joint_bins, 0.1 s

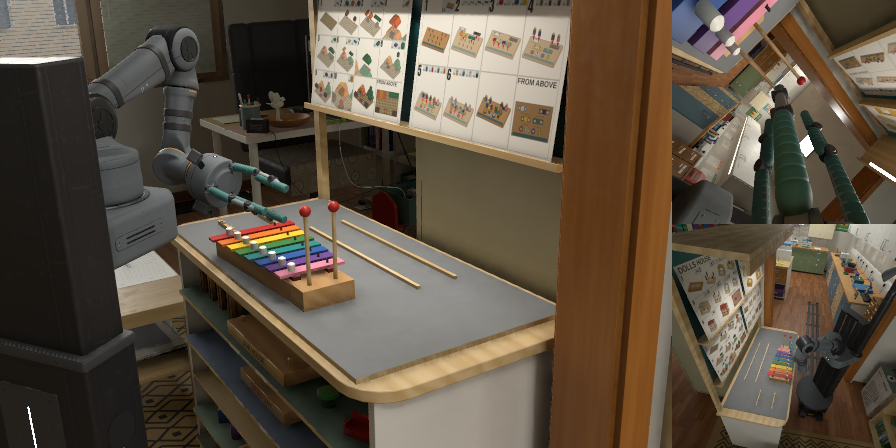R joints -52 55 62 134 -109 94 -12, 321 -170 192, -25 -96 -15, 97 -25 0, 57. Torso joints 769. Base. Camera -839 -883 586, 85 43 -31, 44 -90 -4

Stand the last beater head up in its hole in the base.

128 128 127 129 129 128 127 113 128 128 128 128
